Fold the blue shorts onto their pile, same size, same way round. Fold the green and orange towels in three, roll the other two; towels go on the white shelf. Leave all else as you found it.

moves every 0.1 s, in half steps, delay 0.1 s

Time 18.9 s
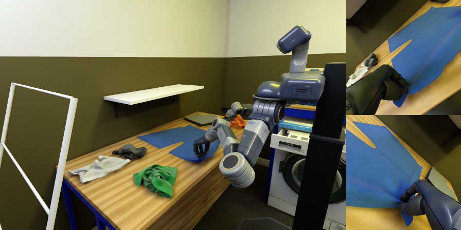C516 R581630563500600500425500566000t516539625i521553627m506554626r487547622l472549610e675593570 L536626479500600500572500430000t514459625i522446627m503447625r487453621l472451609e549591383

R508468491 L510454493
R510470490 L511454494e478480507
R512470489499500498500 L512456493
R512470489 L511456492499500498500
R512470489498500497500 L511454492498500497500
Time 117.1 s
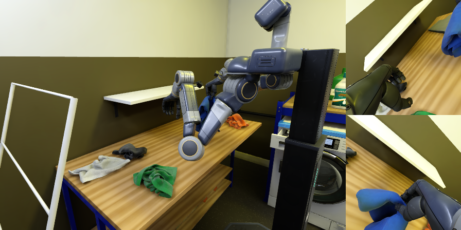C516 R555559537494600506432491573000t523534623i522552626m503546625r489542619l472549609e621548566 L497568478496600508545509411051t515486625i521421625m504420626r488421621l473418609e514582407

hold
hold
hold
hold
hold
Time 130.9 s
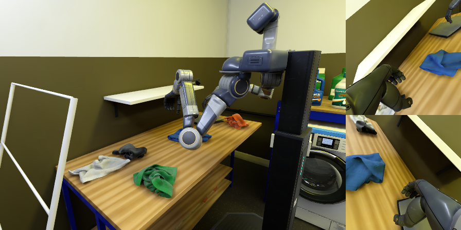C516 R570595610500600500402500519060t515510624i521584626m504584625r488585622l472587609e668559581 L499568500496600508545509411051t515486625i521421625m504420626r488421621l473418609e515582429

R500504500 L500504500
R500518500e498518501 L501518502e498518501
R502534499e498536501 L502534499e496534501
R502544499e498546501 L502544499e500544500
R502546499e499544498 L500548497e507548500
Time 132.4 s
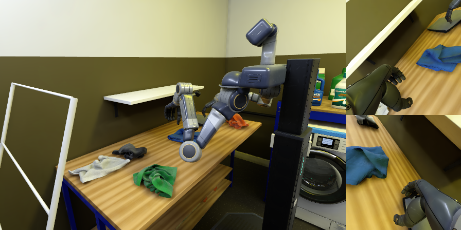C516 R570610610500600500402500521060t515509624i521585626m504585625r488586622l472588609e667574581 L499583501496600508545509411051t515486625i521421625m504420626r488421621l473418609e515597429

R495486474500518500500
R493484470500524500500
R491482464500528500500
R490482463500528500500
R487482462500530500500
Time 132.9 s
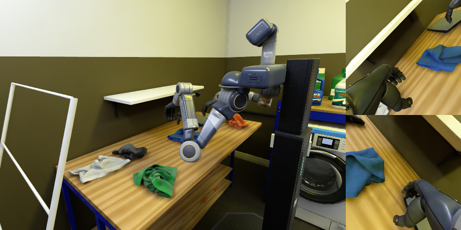C516 R568605601500600500409500542063t515508624i521586626m504586625r488587622l472589609e667574582 L499583501496600508545509411051t515486625i521421625m504420626r488421621l473418609e515597429

R487482462500530500500
R485484464500530500500e469490515
R484486465500530500500
R482488466500530500500
R482488469500530500500
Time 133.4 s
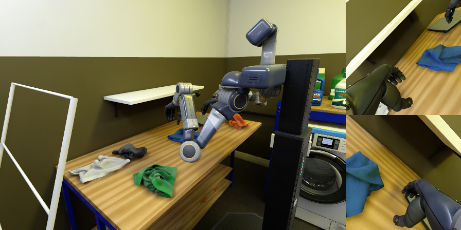C516 R563601592500600500425500566063t515508624i521586626m504586625r488587622l472589609e658573585 L499583501496600508545509411051t515486625i521421625m504420626r488421621l473418609e515597429

R480490470500530500500
R479494468500530500500
R476496471500530500500
R474498472500530500500e433492507
R474500472503530500500
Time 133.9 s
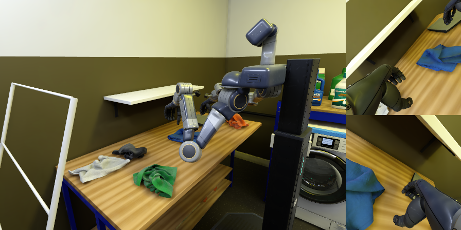C516 R556600584500600500448500585063t515508624i521586626m504586625r488587622l472589609e641572588 L498583501496600508545509411051t515486625i521421625m504420626r488421621l473418609e515597429

R471500471503528500500
R470500470503528500500
R467500469503530500500
R467502469500530500500
R467502469500530500500e427494479
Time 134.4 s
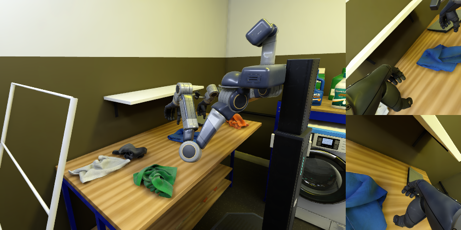C516 R547600576500600502474498596063t515508624i521586626m504586625r488587622l472589609e620572585 L498583500496600508545509411051t515486625i521421625m504420626r488421621l473418609e515597429

R467502469503530500500e429482481
R467502469503528500500e432454488
R469502471503528500500e437434492
R468502474503530500500e436430485
R469502475503530500500e442440478
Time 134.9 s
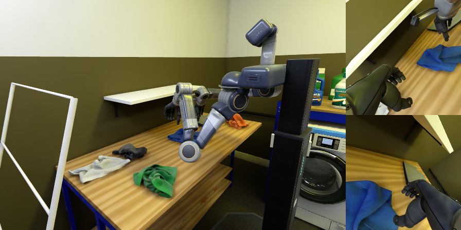C516 R538601568501600505502495600063t515508624i521586626m504586625r488587622l472589609e601559581 L498583500496600508545509411051t515486625i521421625m504420626r488421621l473418609e515597429

R472502476501530502500e443450470
R475502479501530502500e448460466
R477502482503530500500e455464466
R480504483503528500500e458474464
R479506485503528500500e457476459
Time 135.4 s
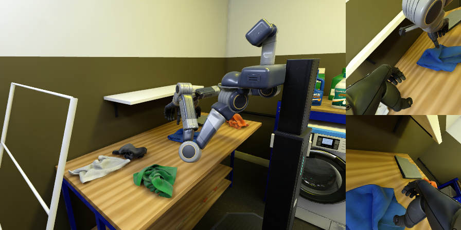C516 R530602563502600507530493595063t515508624i521586626m504586625r488587622l472589609e587548572 L498583500496600508545509411051t515486625i521421625m504420626r488421621l473418609e515597429

R478512491503530498500e459484455
R476516495503530498500e458496449
R475520496504528499500e462508449
R474526499506528498500e464518442
R478530501505528496500e465524436
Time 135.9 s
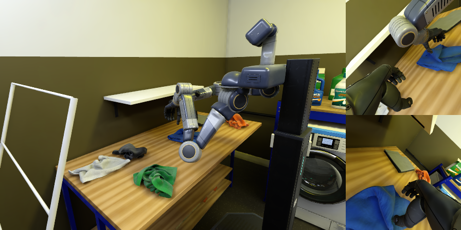C516 R523608562507599510556488582063t515508624i521586626m504586625r488587622l472589609e576548558 L498583500496600508545509411051t515486625i521421625m504420626r488421621l473418609e514597429

R483532500503528498500
R488536501504526499500
R496540501504522499500
R501546502
R504550502
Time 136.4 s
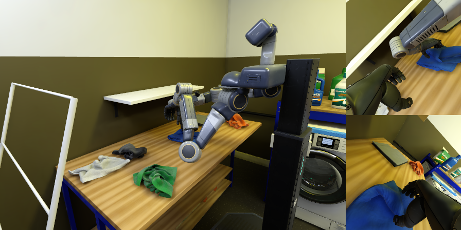C516 R519619562511599511571484569063t515508624i521586626m504586625r488587622l472589609e570556541 L498583500496600508545509411051t515486625i521421625m504420626r488421621l473418609e515597429

R505548504
R506544501
R506534501
R506524501
R507512500
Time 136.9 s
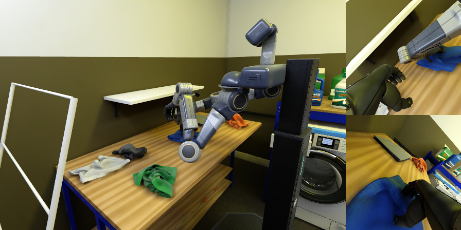C516 R520630562511599511571485569063t515508624i521586626m504586625r488587622l472589609e569562533 L498583500496600508545509411051t515486625i521421625m504420626r488421621l473418609e515597429

hold
R506498501
hold
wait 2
R506498501
hold
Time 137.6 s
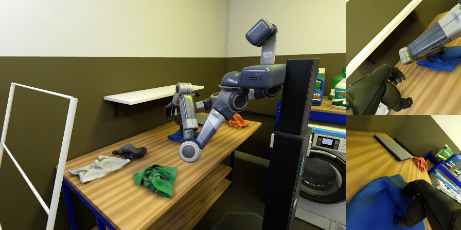C516 R520631562511599511571485569063t515508624i521586626m504586625r488587622l472589609e570562534 L498583500496600508545509411051t515486625i521421625m504420626r488421621l473418609e515597429

R504498502
hold
hold
hold
hold
hold
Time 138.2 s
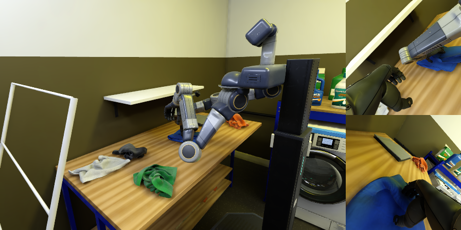C516 R520631562511599511571485569063t515508624i521586626m504586625r488587622l472589609e569562534 L498583500496600508545509411051t515486625i521421625m504420626r488421621l473418609e515597429

hold
R504496499500502500500
R504492499
hold
hold
R506498501
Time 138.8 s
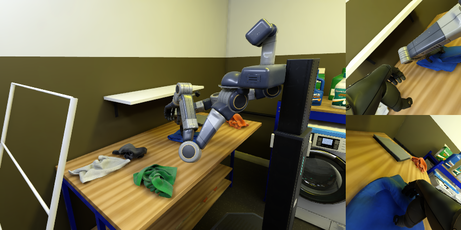C516 R520630562511599511571484568063t515508624i521586626m504586625r488587622l472589609e569562533 L498583500496600508545509411051t515486625i521421625m504420626r488421621l473418609e515597429

hold
Rt500505500i500497500m500496500r500496500l500497500
Ri500496500m500495500r500495500l500496500
Rt500505500i500496500m500495500r500495500l500496500
Rt500504500i500495500m500495500r500495500l500496500
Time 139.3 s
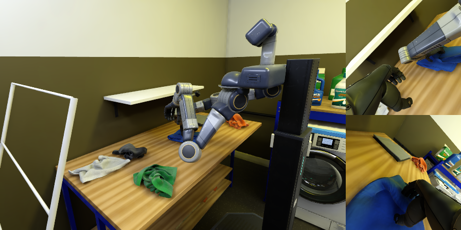C516 R520630563511599511571484568055t515512624i521582626m504582626r488582622l472585609e569562533 L498583500496600508545509411051t515486625i521421625m504420626r488421621l473418609e515597429

Rt500504500i500495500m500495500r500495500l500496500
Rt500504500i500495500m500495500r500495500l500496500
Rt500504500i500495500m500495500r500495500l500496500
Rt500504500i500494500m500495500r500495500l500496500
Rt500504500i500494500m500494500r500495500l500496500
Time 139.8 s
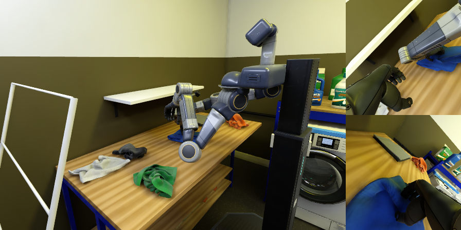C516 R520630563511599511571484568041t515518624i521574626m504574626r488574622l472578610e569562533 L498583500496600508545509411051t515486625i521421625m504420626r488421621l473418609e515597429

Rt500504500i500494500m500494500r500495500l500496500
Rt500504500i500494500m500494500r500495500l500496500
Rt500504500i500494500m500494500r500495500l500496500
Rt500504500i500494500m500494500r500495500l500495500
Rt500505500i500493500m500494500r500495500l500495500
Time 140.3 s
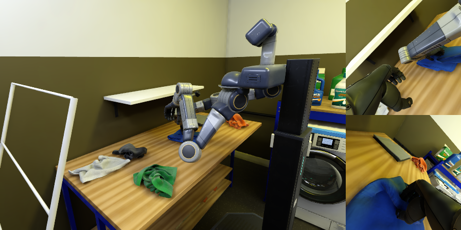C516 R520630563511599511571484568026t515524625i521565626m504565626r488566622l472571610e569562533 L498583500496600508545509411051t515486625i521421625m504420626r488421621l473418609e515597429

Rt500505500i500493500m500494500r500495500l500494500
Rt500505500i500493500m500494500r500495500l500494500
Rt500505500i500492499m500494499r500495500l501494500
Rt500506500i500492499m500493499r500495500l501494500
Rt500506499i500492499m500494499r500495500l500494500
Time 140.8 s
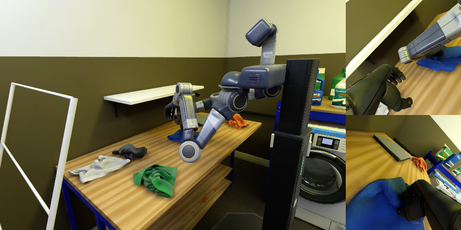C516 R520630563511599511571484568012t515529625i521556626m504556626r488558622l473561610e569562533 L498583500496600508545509411051t515486625i521421625m504420626r488421621l473418609e515597429

Rt500508499i500493499m500494500r500495500l500494500
Rt500504499i499492498m500494499r500495500l500494500
Rt500503499i499496499m500493499r500495500l500494500
Rt501511497i499493497m500497498r500493500l500493499
Rt502524493i499487495m501495497
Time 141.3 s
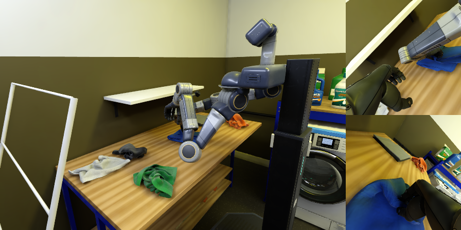C516 R520630563511599511571484568008t515529625i521553626m504551626r488550622l472551609e569562533 L498583500496600508545509411051t515486625i521421625m504420626r488421621l473418609e515597429

Rt504534487i498481492m501492495
Rt504535485i498480491
Rm501490495
Ri498479491
Rm500489495
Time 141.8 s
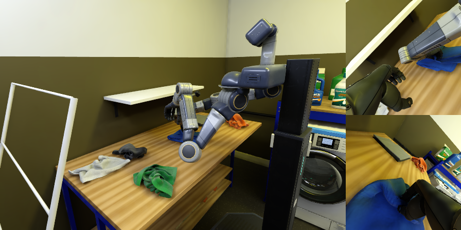C516 R520630563511599511571484568004t514534624i520553626m505552626r488548622l472549609e569562533 L498583500496600508545509411051t515486625i521421625m504420626r488421621l473418609e515597429

hold
Rt505534485i499478490m500488494
Rm502488494
hold
hold
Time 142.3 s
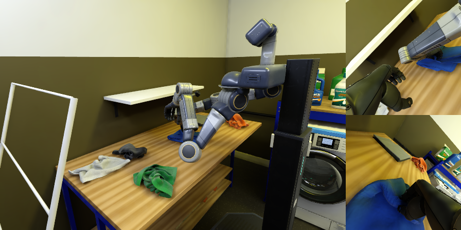C516 R520630563511599511571484568004t514533625i521553626m503552626r488547622l472549609e569562533 L498583500496600508545509411051t515486625i521421625m504420626r488421621l473418609e515597429

hold
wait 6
R506492501498496501500
R508484504498494501500
R510476510498492504500
R511470512497490502500
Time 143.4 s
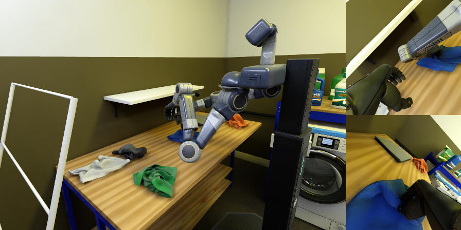C516 R520627563510599510569486571004t514533625i521553626m503552626r488547622l472549609e571560543 L498583500496600508545509411051t515486625i521421625m504420626r488421621l473418609e515597429

R511466514497490502500e515472551
R511466514495488504500
R512468516495486504500
R513472518495486504500
R513476520497484502500
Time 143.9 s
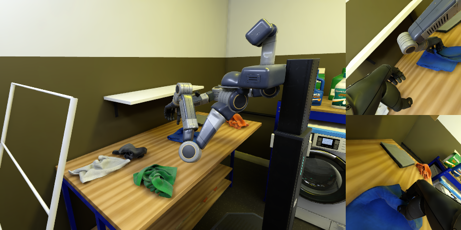C516 R523618568506600507560491580004t515533625i521553626m503552626r488547622l472549609e577553558 L498583500496600508545509411051t515486625i521421625m504420626r488421621l473418609e515597429

R513480520497480502500
R513480520497476502500
R512480523496474501500
R513482525496472501500
R513482525495472504500
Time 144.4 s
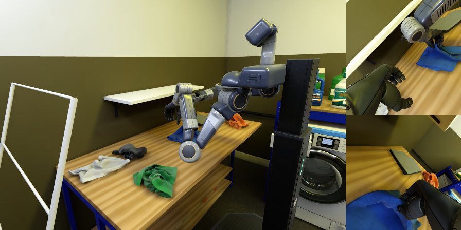C516 R525613574503600505540494592004t515533625i521553626m503552626r488547622l472549609e586549570 L498583500496600508545509411051t515486625i521421625m504420626r488421621l473418609e515597429

R515484526495474504500e536478538
R513486528496474501500
R513490528496476501500
R512492526497478502500
R511494522497482502500
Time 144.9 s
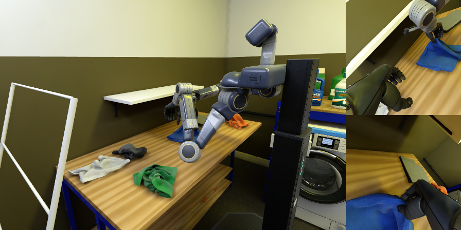C516 R528610581501600501517499599004t516533625i521553626m503551626r488547622l472549609e596545579 L498583500496600508545509411051t515486625i521421625m504420626r488421621l473418609e514597429

R511496514498486501500
R506496508
hold
R502498499
hold
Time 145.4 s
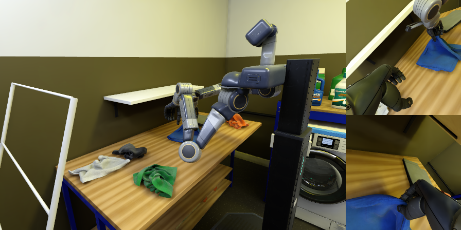C516 R529610583500600500511500599004t516533625i521553626m503551626r488547622l472549609e599544581 L498583500496600508545509411051t515486625i521421625m504420626r488421621l473418609e514597429

hold
hold
R502500503500496500500 L502504506t500507500i500493500m500493500r500493500l500493500
R504500505500490500500 L500512513500498500500
R504500509498484501500 L498518521m500495500
R505500514498482501500 L499522528498496501500
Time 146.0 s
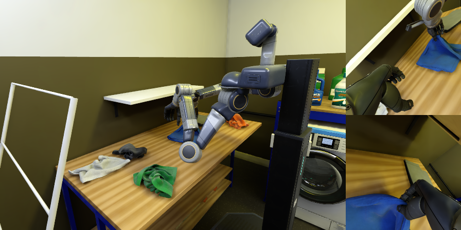C516 R529610584500600500504500600003t517533625i521553626m503551626r488547622l472549609e601544583 L498586503496600508546508412064t515492625i521414625m504414626r488414621l472411609e515599430

R505502514501478502500e520490513 L497526532497494500500
R506504515501476502500 L498528534
R504504515500476500500 L496526535500496500500
R504504515500476500500t502534485 L496526535500494500500
R505506514500476500500 L496524535500494500500
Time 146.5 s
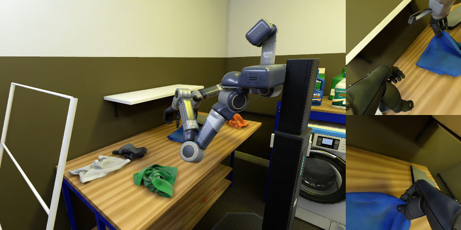C516 R530612588500600500482500598003t517534625i521553626m503551626r488547622l472549609e608543586 L496593513497600506550507414064t515493625i521414625m504414626r488414621l472411609e517601435

R505506514500476500500 L497524537500496500500
R502506513500478500500 L497524537500496500500
R502506513500478503500 L495522536500496500500
R502506513500476503500e524498509 L495522536500496500500
R504506515500476500500 L496520538498496501500
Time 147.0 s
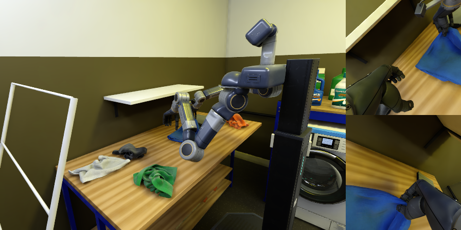C516 R530614592500600500460500592003t518534625i521553626m503551626r488547622l472549609e615543589 L494600523497600505554506416064t515493625i521414625m504414626r488414621l473411609e517601440

R502506513500476500500 L496520538497496500500
R503508510500474500500 L496520538499496498500
R502510513500474500500 L496520538499496498500
R502510513501472502500 L496518538
R502510513501472502500e522502506 L497516540499496498500e485488524
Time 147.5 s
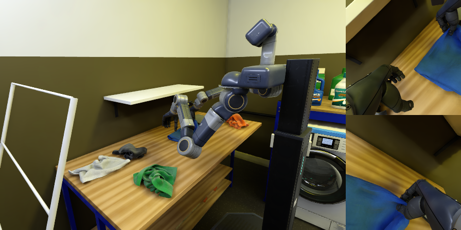C516 R530617596500600500438500579003t519534625i521553627m503550626r488547622l472549609e622545591 L493606534498600503557503418064t515493625i521414625m504414626r488414621l473411609e514600447

R501512512498474501500e518502504 L495516541
R501512512498474501500 L494516539499498498500
R501514512500472500500 L494516539499498498500
R500512510500474500500 L496514538499496498500
R502510509501478502500 L498512534
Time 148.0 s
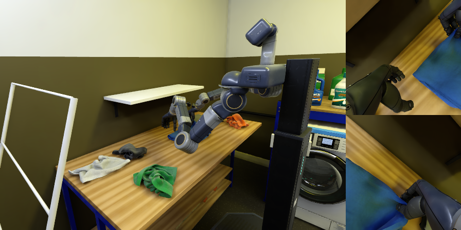C516 R530621600500600500420500561002t520534625i521554627m503550626r488547622l472549609e627546592 L491611546500600501559500419064t515493625i521414625m504414626r488414621l473411609e511596454

R502508506501482502500 L499508528498498501500
R501506504500486500500 L499506518
Rt499533485 L499502508
hold
R502498499 L502498499
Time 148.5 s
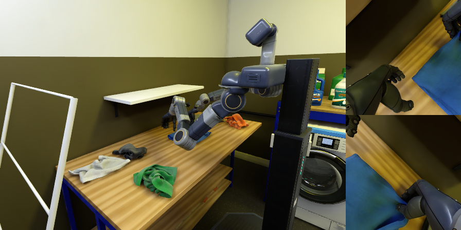C516 R530622601500600500415500552002t520535625i521554627m503550626r488547622l472549609e628547593 L490613550500600500560500420064t515493625i521414625m504414626r488414621l473411609e511595458

hold
hold
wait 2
R502498499500498500500 L505500506499500498500
R502498499500496500500 L506502515
R502498499500496500500 L505506524498498497500
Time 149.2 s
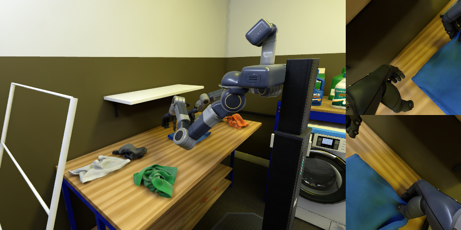C516 R530622601500600500414500551002t520535625i521554627m503550626r488547622l472549609e628548593 L491613552500600499560499420064t515493625i521414625m504414626r488414621l473411609e510594460

R502498499500496500500 L506510528495498496500
R503498500500494500500 L507514530495498496500
R503498500500494500500 L507516530496498498500
R502498499500494500500e500496500 L507516527496498498500
R502498499500494500500e500496500 L506518525495498496500
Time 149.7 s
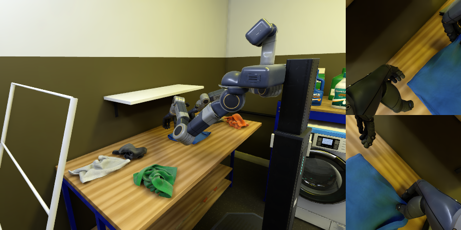C516 R530622601500600500412500547002t521535625i521554627m503550626r488547622l472549609e629547593 L493617560504600494561493421064t515493625i521414625m504414626r488414621l473411609e510591468

R500498497500494500500e497500500 L505520521496498495500
L506522518496498495500
R500498497500496500500 L505524514
L506524511497500500500
R502498499500498500500 L505528506
